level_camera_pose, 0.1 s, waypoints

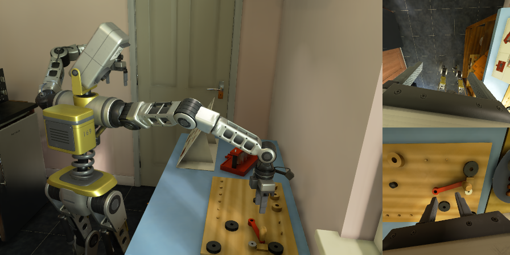R 264 643 945, 0 100 0, 8 0 -100, 42. L -414 399 1762, 0 100 0, 92 0 -39, 110. Base. Camera 1626, 1 35 94, 100 -3 0
R566661486500600500508500400042 L396600691500600500592500461110 B500500500

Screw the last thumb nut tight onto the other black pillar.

R563664480500600500499500400042
